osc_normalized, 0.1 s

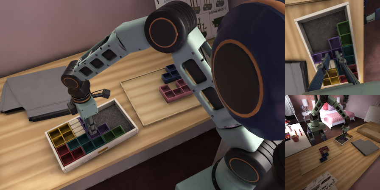R 471 303 55, 1 0 -100, -99 -11 -2, 24. Camera -118 366 876, 59 -29 -76, -45 -89 -2

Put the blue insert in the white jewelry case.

[0.014, -0.047, 0.088, -0.006, 0.001, -0.035, 0.65]
